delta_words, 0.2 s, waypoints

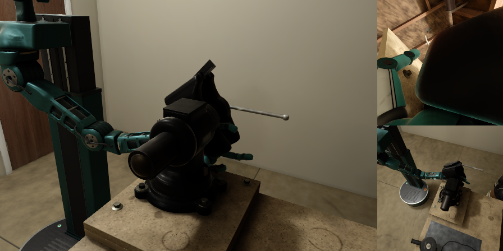R 139 350 674, 59 -34 -73, -77 -52 -38, 102, tips 0 -55 152, 50 29 152, -56 32 152. Camera 1372, 1 38 92, 100 -3 0

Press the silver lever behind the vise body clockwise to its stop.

R left 1 up 4 near 2 tipnear 2 tipleft 1 close 3t500500500i499499500m503498500
